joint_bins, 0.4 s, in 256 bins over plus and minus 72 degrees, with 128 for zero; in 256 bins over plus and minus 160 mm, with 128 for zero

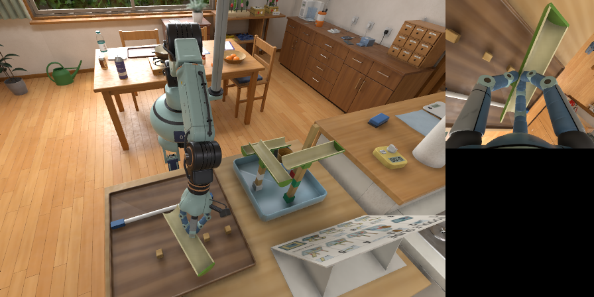R joints 7 38 79 -17 38 86, 641 -134 142, 28 -23 -93, 11 -96 27, 0, tips 0 -11 146, 7 3 146, -4 5 146. Torso joints 283. Base. Camera 938 -187 773, -65 29 -70, 37 93 5

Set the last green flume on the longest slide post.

121 120 118 141 145 86 17 128 128 128 128 128 128 128 128 128 128 128 128 128
